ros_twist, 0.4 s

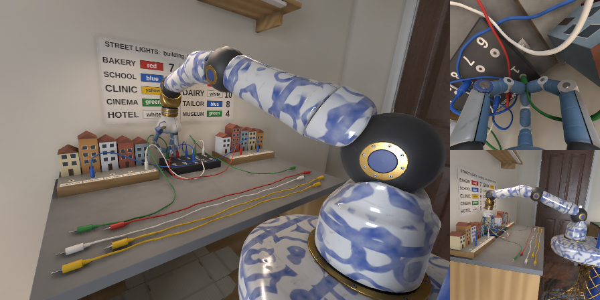R 731 84 59, 16 2 -99, 93 33 16, 3, tips 0 -9 132, 9 6 132, -7 5 132. Base. Camera -44 341 279, 80 -55 -25, -56 -83 4

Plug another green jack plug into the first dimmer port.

twist: {linear: {x: -0.001, y: 0.000, z: -0.012}, angular: {x: 0.00, y: 0.00, z: 0.00}}
gripper: {position: 0.008}
thumb: {thumb_x: 0.000, thumb_y: 0.017, thumb_z: -0.015}
index: {index_x: -0.023, index_y: -0.011, index_z: -0.027}
middle: {middle_x: 0.021, middle_y: -0.011, middle_z: -0.025}
cmd_vel: {linear: {x: 0.000, y: 0.000}, angular: {z: 0.000}}
